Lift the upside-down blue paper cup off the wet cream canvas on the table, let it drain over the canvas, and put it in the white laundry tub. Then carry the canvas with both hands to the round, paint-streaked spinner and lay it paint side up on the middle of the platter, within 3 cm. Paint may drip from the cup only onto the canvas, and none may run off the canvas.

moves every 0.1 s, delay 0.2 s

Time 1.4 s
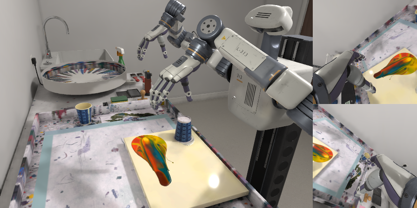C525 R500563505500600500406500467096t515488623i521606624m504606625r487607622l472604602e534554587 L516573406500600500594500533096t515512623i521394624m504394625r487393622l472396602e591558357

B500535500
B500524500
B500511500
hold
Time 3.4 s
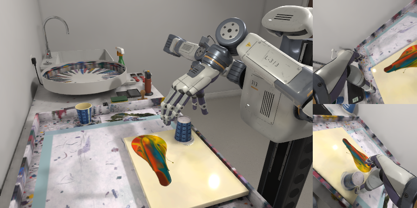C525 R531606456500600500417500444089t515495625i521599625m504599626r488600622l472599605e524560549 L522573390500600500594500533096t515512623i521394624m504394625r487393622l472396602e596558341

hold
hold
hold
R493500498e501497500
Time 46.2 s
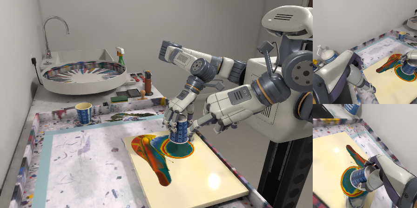C525 R525608438500600499418499443052t515511625i521576626m504580625r487575622l472590609e519560532 L536573375486590542598508515035t515512623i520462568m506463569r487393622l481465559e630576327

R494448522500504500500
R488447532500507499500
R480454543500511499500
R473465551500513500500
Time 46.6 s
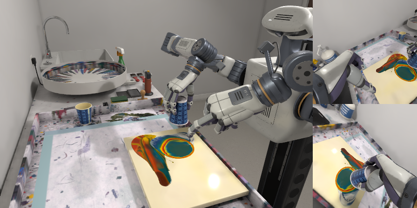C525 R523589446500600499415500448052t515511625i521576626m504580625r487575622l472590609e523553540 L536573375486590542598508515035t515512623i520462568m506463569r487393622l481465559e630576327

R467478555501515500500
R465487558501516500500e518507542
R464494558500517500500e519510540
R463497558500517500500e519512537
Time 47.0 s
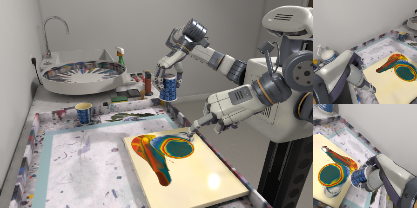C525 R511579467500600499406500466052t515511625i521576626m504580625r487575622l472590609e529554556 L536573375486590542598508515035t515512623i520462568m506463569r487393622l481465559e630576327

R462497559501517500500
R462497559501517500500
R463498558501517500500
R464498557501517500500
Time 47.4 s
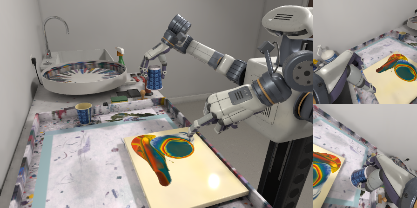C525 R496577491501600499401500489052t515511625i521576626m504580625r487575622l472590609e537559570 L536573375486590542598508515035t515512623i520462568m506463569r487393622l481465559e630576327

R463498557501517501500t499504500
R464497557501517501500
R468498550500515500500e510504511
R473498542500512500500
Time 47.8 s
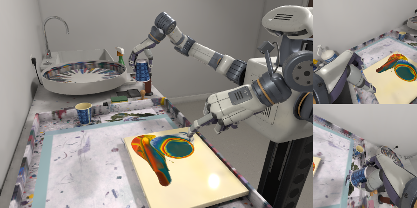C525 R481576514500600500401500512052t515511625i521576626m504580625r487575622l472590609e542564577 L536573375486590542598508515035t515512623i520462568m506463569r487393622l481465559e630576327

R480498532501509501500
R486499522501506501500
R492500512500504500500
hold
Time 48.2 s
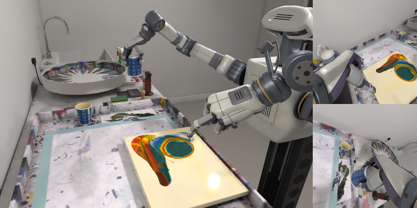C525 R472576528500600500403500526052t514511625i521576626m504580625r487575622l472590609e544564579 L536573375486590542598508515035t515512623i520462568m506463569r487393622l481465559e630576327

hold
R500500499501500501500
hold
R500500500t501505500
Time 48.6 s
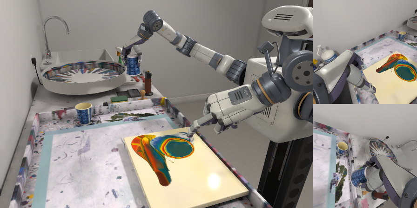C525 R472576529500600500404500527052t514511625i521576626m504580625r487575622l472590609e544564579 L536573375486590542598508515035t515512623i520462568m506463569r487393622l481465559e630576327

hold
B500499500
B500496501
B500493502
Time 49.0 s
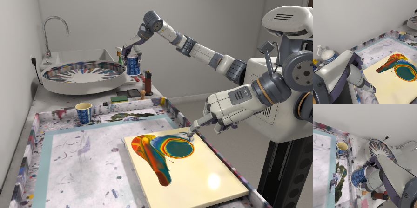C525 R472576529500600500404500527052t515511625i521576626m504580625r487575622l472590609e544564579 L536573375486590542598508515035t515512623i520462568m506463569r487393622l481465559e630576327

B500489503
B500485503
B500481504
B500478505
